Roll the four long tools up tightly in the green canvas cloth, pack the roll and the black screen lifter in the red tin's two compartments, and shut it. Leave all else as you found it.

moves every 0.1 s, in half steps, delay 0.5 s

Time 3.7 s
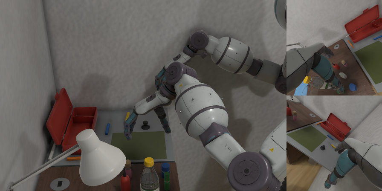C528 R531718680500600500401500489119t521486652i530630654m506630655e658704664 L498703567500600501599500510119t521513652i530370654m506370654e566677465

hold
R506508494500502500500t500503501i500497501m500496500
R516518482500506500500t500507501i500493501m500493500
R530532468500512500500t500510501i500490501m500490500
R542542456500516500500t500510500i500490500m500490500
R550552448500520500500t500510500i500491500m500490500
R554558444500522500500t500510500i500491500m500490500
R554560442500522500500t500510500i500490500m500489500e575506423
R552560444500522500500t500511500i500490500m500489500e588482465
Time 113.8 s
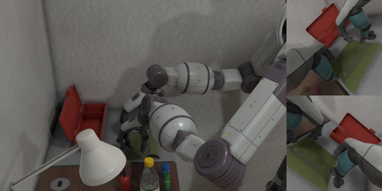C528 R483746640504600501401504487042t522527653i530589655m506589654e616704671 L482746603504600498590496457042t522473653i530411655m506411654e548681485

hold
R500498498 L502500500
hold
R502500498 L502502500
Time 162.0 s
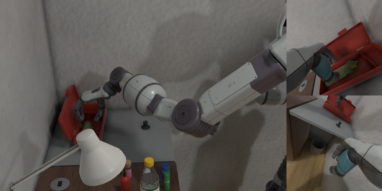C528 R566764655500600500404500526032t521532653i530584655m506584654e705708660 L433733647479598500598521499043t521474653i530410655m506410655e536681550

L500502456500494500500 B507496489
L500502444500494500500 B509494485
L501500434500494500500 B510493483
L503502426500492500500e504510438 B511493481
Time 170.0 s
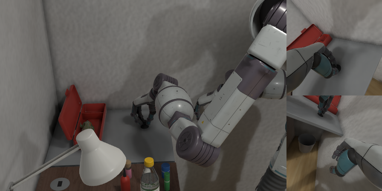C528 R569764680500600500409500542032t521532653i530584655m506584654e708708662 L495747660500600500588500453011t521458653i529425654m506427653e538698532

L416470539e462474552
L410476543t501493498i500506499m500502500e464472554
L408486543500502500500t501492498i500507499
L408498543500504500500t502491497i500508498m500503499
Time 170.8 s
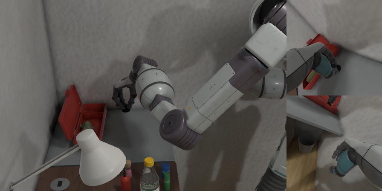C528 R569764680500600500409500542032t521532653i530584655m506584654e707708662 L466732674501600499587499451010t521458653i530425655m506428654e524687549

L420504537502504502500e480462562
L434504529e486470554
L452504522500502502500
L472504512
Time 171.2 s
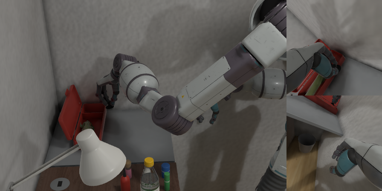C528 R569764680500600500409500542032t521532653i530584655m506584654e708708662 L449732682501600499586499448009t521457653i530426654m506429654e517680563

L488498506
Lt501492498i499507498
L502502500502500502500t501494498i499506498m500501499
hold
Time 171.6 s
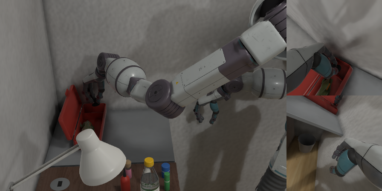C528 R569765680500600500409500542032t521532653i530584655m506584654e708708662 L433733689501600499584499446009t521457653i530426654m505429654e514673575

hold
L500516500
L500534498
L502546498
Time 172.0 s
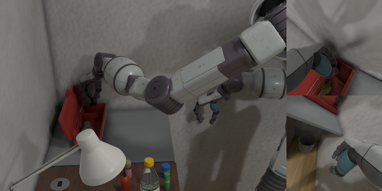C528 R569764680500600500409500542032t521532653i530584655m506584654e708708662 L433733690500600500584500446009t521457653i530426654m505429653e514672576

L500544500
L500540500
L500534498
L500528500
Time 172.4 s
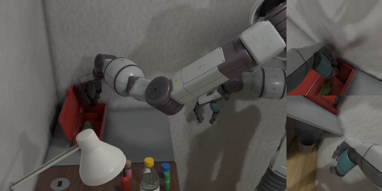C528 R569764680500600500409500542032t521532653i530584655m506584654e708708662 L433738689500600500584500446010t521457653i529426654m505429653e515673577

L502522500
L502514500
L500506500
hold
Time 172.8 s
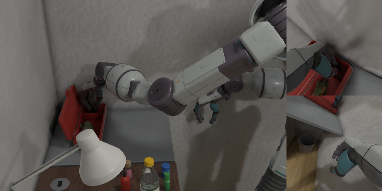C528 R569764680500600500409500542032t521532653i530584655m506584654e708708662 L433746689500600500584500446010t521457653i529426654m505429653e517675579

hold
Lt500495499i500504499
Lt500498500i500501500
L500498500t500501500i500499500m500499500
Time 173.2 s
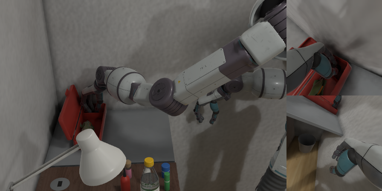C528 R569764680500600500409500542032t521532653i530584655m506584654e708708662 L433749690500600500584500446010t521458653i529426654m505429653e518676580

hold
Lt500501500i500499500m500499500
Lm500498500
Lt500503500i500497500m500496500
Lt501507500i500493500m500491501
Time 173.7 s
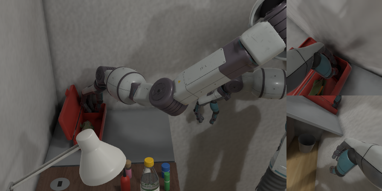C528 R569764680500600500409500542032t521532653i530584655m506584654e708708662 L433749690500600500584500446012t521459653i530424655m505428653e518676580

Lm500491501
Li500497500m500491501
Lt500501500m500493501
Lm501494501
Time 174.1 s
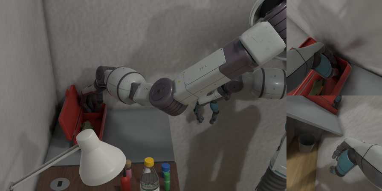C528 R569764680500600500409500542032t521532653i530584655m506584654e708708662 L433749690500600500584500446015t521460653i530423655m505426653e518676580

Lm501494502
L498500500
L498496500
L498484500m499497501
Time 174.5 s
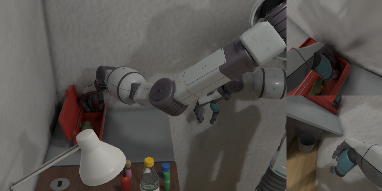C528 R569764680500600500409500542032t521532653i530584655m506584654e708708662 L433748690500600500584500446028t522466653i530417655m506419654e518676580

L498468500
L500452500m499500500
L502440496500498500500m500503499e484488480
L502436480502494508500m500504499e486498454
